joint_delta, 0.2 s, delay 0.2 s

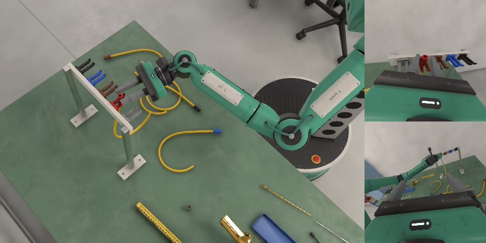R joints 15 14 -9 140 -112 70 -2, 452 -48 1264, 38 92 -10, 87 -40 -28, 110. L joints 42 38 -40 85 -22 -63 71, 804 445 1128, 82 54 -17, 54 -84 -6, 29. Torso joints 790. Camera 613 1004 2167, 0 -43 -90, -99 -12 5

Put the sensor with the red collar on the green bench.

L500501500498503507497497
